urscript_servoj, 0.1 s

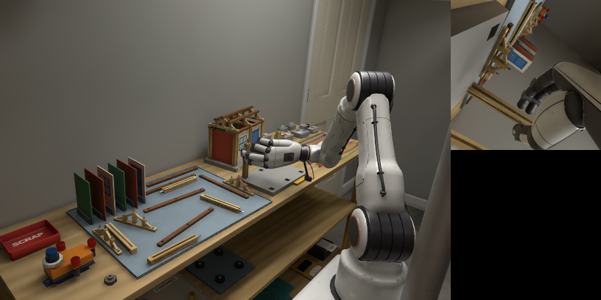R joints 50 32 108 55 109 95, 642 -247 138, 100 5 -1, -5 100 1, 30, tips 21 41 176, 33 92 178, 9 92 178, -14 58 91, -30 56 82. Torso joints 468. Base. Camera -113 726 616, 63 -69 -36, -73 -68 4
servoj([0.8685, 0.5603, 1.8919, 0.9686, 1.8983, 1.6593])
rq_move(199)
set_thumb([0.021, 0.041, 0.176])
set_index([0.033, 0.092, 0.178])
set_middle([0.009, 0.092, 0.178])
set_ring([-0.014, 0.058, 0.091])
set_little([-0.030, 0.056, 0.082])
set_torso([0.468])
set_base([0.000, 0.000, 0.0000])

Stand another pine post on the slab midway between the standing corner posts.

servoj([0.8825, 0.5368, 1.9123, 0.9515, 1.9108, 1.6564])
set_thumb([0.021, 0.040, 0.176])
set_ring([-0.014, 0.058, 0.094])
set_little([-0.030, 0.055, 0.083])
set_base([0.000, 0.000, -0.0003])
